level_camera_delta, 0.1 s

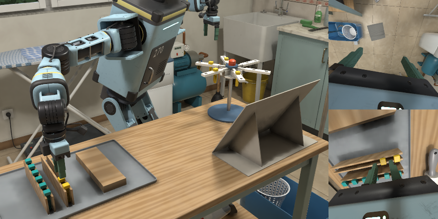R -333 669 972, 0 100 -1, 55 0 -83, 32. L 277 531 2182, 0 100 0, -41 0 91, 110. Base. Camera 770, 0 42 91, 100 0 0

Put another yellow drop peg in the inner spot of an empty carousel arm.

R500502500 B500500500
